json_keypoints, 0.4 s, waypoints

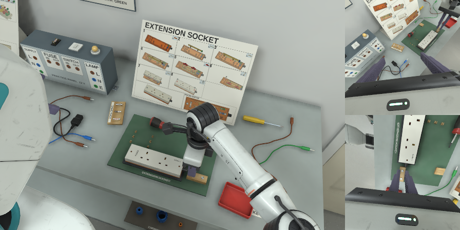R 453 -230 59, 0 0 -100, 100 5 0, 16. L 413 204 266, 52 -39 -76, -61 -80 0, 128. Camera 51 -293 821, 59 21 -78, 36 -93 3
{"right": {"points": [453.3, -230.0, 179.1, 434.9, -230.8, 59.1, 471.3, -228.8, 59.1]}, "left": {"points": [350.9, 250.1, 357.3, 368.0, 144.7, 265.3, 457.6, 262.5, 266.0]}}

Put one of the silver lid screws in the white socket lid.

{"right": {"points": [453.2, -230.2, 154.9, 434.9, -230.9, 34.9, 471.2, -228.9, 34.9]}, "left": {"points": [351.0, 250.6, 357.6, 368.1, 145.2, 265.5, 457.7, 263.0, 266.2]}}
